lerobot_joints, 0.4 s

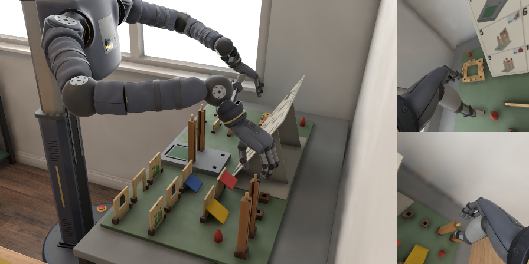R joints 70 59 -66 76 60 -61 32, 658 -445 229, 0 0 -100, 98 -22 0, 35, tips 15 22 124, 21 71 125, 4 72 125, -13 72 122, -28 74 109. L joints 63 47 -76 99 36 -72 72, 600 239 134, 0 -1 -100, -97 -26 0, 88, tips 15 5 125, 21 -97 127, 4 -99 125, -12 -100 122, -28 -100 105. Torso joints 762. Base. Camera 648 -1292 784, -14 87 -48, 99 17 2
{"right_j1.pos": 70.3, "right_j2.pos": 59.0, "right_j3.pos": -66.5, "right_j4.pos": 76.4, "right_j5.pos": 60.4, "right_j6.pos": -61.1, "right_j7.pos": 31.6, "right_grip.pos": 36, "right_thumb_x.pos": 14.9, "right_thumb_y.pos": 21.9, "right_thumb_z.pos": 124.2, "right_index_x.pos": 20.8, "right_index_y.pos": 71.1, "right_index_z.pos": 125.2, "right_middle_x.pos": 4.4, "right_middle_y.pos": 71.7, "right_middle_z.pos": 125.1, "right_ring_x.pos": -12.5, "right_ring_y.pos": 72.0, "right_ring_z.pos": 122.0, "right_little_x.pos": -27.9, "right_little_y.pos": 73.9, "right_little_z.pos": 109.2, "left_j1.pos": 62.6, "left_j2.pos": 47.1, "left_j3.pos": -76.4, "left_j4.pos": 99.1, "left_j5.pos": 36.0, "left_j6.pos": -72.2, "left_j7.pos": 72.5, "left_grip.pos": 92, "left_thumb_x.pos": 15.1, "left_thumb_y.pos": 5.3, "left_thumb_z.pos": 124.8, "left_index_x.pos": 20.7, "left_index_y.pos": -96.9, "left_index_z.pos": 126.8, "left_middle_x.pos": 4.1, "left_middle_y.pos": -99.2, "left_middle_z.pos": 125.2, "left_ring_x.pos": -12.4, "left_ring_y.pos": -100.1, "left_ring_z.pos": 121.6, "left_little_x.pos": -28.2, "left_little_y.pos": -99.6, "left_little_z.pos": 104.9, "t1.pos": 762.4, "forward.pos": 0.0, "left.pos": 0.0, "turn_left.pos": 0.0}

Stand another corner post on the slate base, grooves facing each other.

{"right_j1.pos": 69.7, "right_j2.pos": 58.6, "right_j3.pos": -66.5, "right_j4.pos": 75.2, "right_j5.pos": 60.4, "right_j6.pos": -60.2, "right_j7.pos": 31.0, "right_grip.pos": 36, "right_thumb_x.pos": 15.0, "right_thumb_y.pos": 21.9, "right_thumb_z.pos": 124.2, "right_index_x.pos": 20.8, "right_index_y.pos": 71.2, "right_index_z.pos": 125.1, "right_middle_x.pos": 4.4, "right_middle_y.pos": 71.7, "right_middle_z.pos": 125.0, "right_ring_x.pos": -12.5, "right_ring_y.pos": 72.5, "right_ring_z.pos": 122.0, "right_little_x.pos": -27.9, "right_little_y.pos": 74.1, "right_little_z.pos": 109.2, "left_j1.pos": 62.6, "left_j2.pos": 47.1, "left_j3.pos": -76.4, "left_j4.pos": 99.0, "left_j5.pos": 36.0, "left_j6.pos": -72.2, "left_j7.pos": 72.4, "left_grip.pos": 92, "left_thumb_x.pos": 15.3, "left_thumb_y.pos": 5.5, "left_thumb_z.pos": 124.7, "left_index_x.pos": 20.8, "left_index_y.pos": -101.4, "left_index_z.pos": 125.0, "left_middle_x.pos": 4.1, "left_middle_y.pos": -99.8, "left_middle_z.pos": 125.2, "left_ring_x.pos": -12.5, "left_ring_y.pos": -100.8, "left_ring_z.pos": 121.6, "left_little_x.pos": -28.2, "left_little_y.pos": -100.1, "left_little_z.pos": 104.5, "t1.pos": 762.4, "forward.pos": 0.0, "left.pos": 0.0, "turn_left.pos": 0.0}
